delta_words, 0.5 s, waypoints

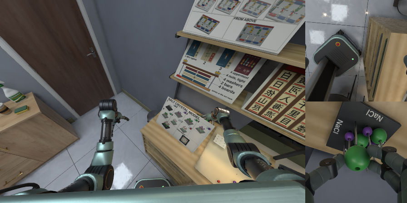R 477 787 468, 7 94 33, -98 0 21, 28, tips 0 -23 145, 12 22 147, -12 23 146. L -232 653 333, 0 100 0, 65 0 76, 126, tips 0 75 145, 12 -74 147, -12 -74 147. Base. Camera 1699, 0 76 65, 100 0 0

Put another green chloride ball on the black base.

R right 1 down 6 tipaway 0 close 15t500505499i500496499m500497499 L right 0 B500500500
